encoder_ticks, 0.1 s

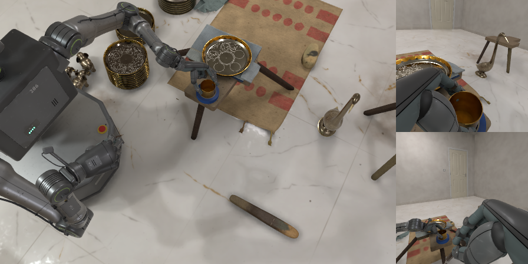R joints 52 4 131 69 -104 45, 459 39 704, -27 64 -71, 67 66 34, 1, tips 19 40 148, 27 56 147, 7 61 149, -12 51 67, -26 50 61. L joints -11 59 124 15 -66 113, 530 561 378, 59 -26 -77, -40 -92 0, 68, tips 19 -17 148, 27 -107 153, 7 -98 149, -11 -49 69, -26 -48 62. Torso joints 213. Camera 934 -191 1732, -21 36 -91, 86 51 0
2636,2089,3543,2832,870,2557,1,19,40,148,27,56,147,7,61,149,-12,51,67,-26,50,61,1924,2717,3455,2223,1301,3328,68,19,-17,148,27,-107,153,7,-98,149,-11,-49,69,-26,-48,62,213

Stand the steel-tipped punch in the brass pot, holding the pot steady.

2636,2090,3544,2833,871,2558,0,15,52,145,27,55,146,6,51,144,-12,51,66,-25,49,61,1924,2734,3464,2232,1295,3341,53,19,-32,146,28,-110,151,7,-86,147,-12,-49,67,-25,-48,62,213
